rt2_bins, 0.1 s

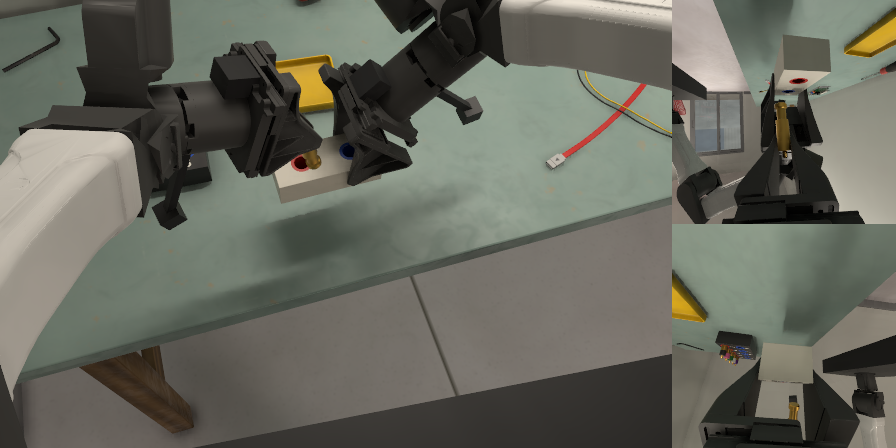R 436 44 99, -10 73 -68, -99 -14 0, 50. L 408 96 192, 29 -88 -38, 94 33 -5, 15. Camera 62 143 668, 46 -11 -88, -19 -98 2

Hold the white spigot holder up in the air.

0 124 128 130 127 130 128 119 128 128 128 128 128 128 238
